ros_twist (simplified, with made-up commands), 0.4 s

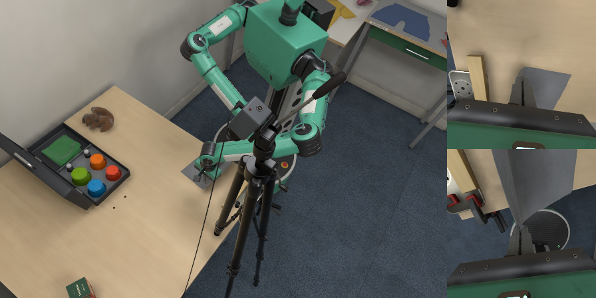R 389 209 114, -1 0 -100, 25 -97 0, 2. L 632 276 113, 0 0 -100, 25 -97 0, 2. Base. Camera 1129 855 1418, -41 -42 -81, -81 58 11

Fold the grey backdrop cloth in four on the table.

right_twist: {linear: {x: 0.005, y: -0.025, z: -0.042}, angular: {x: 0.27, y: 0.06, z: -0.10}}
right_gripper: {position: 0.000}
left_twist: {linear: {x: 0.015, y: -0.054, z: -0.042}, angular: {x: 0.26, y: 0.04, z: -0.09}}
left_gripper: {position: 0.000}
cmd_vel: {linear: {x: 0.000, y: 0.000}, angular: {z: 0.000}}
